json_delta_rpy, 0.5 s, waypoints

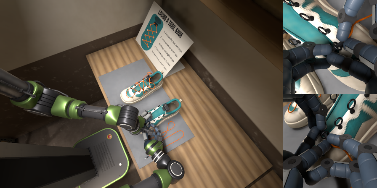R 464 -44 81, 34 83 -45, 85 -48 -24, 0, tips 0 -7 146, 12 4 145, -12 -21 98. L 472 -4 85, 64 14 -76, -63 -48 -61, 0, tips 0 4 128, 12 -6 130, -12 -5 130. Base. Camera 361 -136 800, 19 37 -91, 89 -45 0

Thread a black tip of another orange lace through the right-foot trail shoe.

{"right": {"position": {"x": 1.0, "y": 1.5, "z": -1.3}, "rotation": {"roll": -0.1, "pitch": 0.0, "yaw": -0.1}, "thumb": {"thumb_x": 0.0, "thumb_y": -6.1, "thumb_z": -1.1}, "index": {"index_x": 0.0, "index_y": 6.6, "index_z": 0.4}, "middle": {"middle_x": 0.0, "middle_y": -0.7, "middle_z": -0.5}}, "left": {"position": {"x": 0.2, "y": -0.1, "z": -0.2}, "thumb": {"thumb_x": 0.0, "thumb_y": -0.7, "thumb_z": -0.4}, "index": {"index_x": 0.0, "index_y": 2.5, "index_z": -1.2}, "middle": {"middle_x": 0.0, "middle_y": 0.7, "middle_z": -0.1}}, "base": {"forward": 0.0, "left": -0.1, "turn_left": 0.0}}
